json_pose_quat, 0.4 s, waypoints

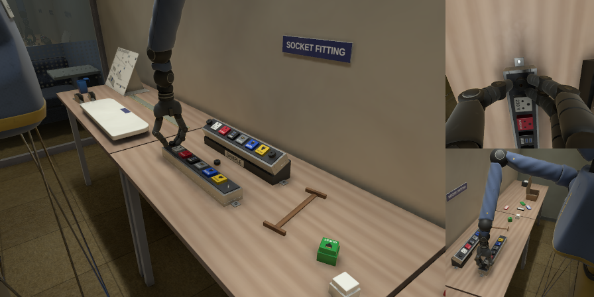R 611 145 852, 0 0 -100, 99 -17 0, 26, tips 0 -25 177, 15 23 178, -15 23 178. Base. Camera 92 -992 1396, 51 75 -43, 82 -58 -4
{"arm": {"position": [0.611, 0.145, 0.852], "rotation": [0.000, 0.766, 0.643, 0.001], "gripper": 0.026, "thumb": [0.000, -0.025, 0.177], "index": [0.015, 0.023, 0.178], "middle": [-0.015, 0.023, 0.178]}, "base": [0.000, 0.000, 0.000]}

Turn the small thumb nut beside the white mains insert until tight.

{"arm": {"position": [0.611, 0.146, 0.852], "rotation": [0.000, 0.767, 0.642, 0.001], "gripper": 0.017, "thumb": [0.000, -0.019, 0.177], "index": [0.015, 0.018, 0.178], "middle": [-0.015, 0.018, 0.178]}}
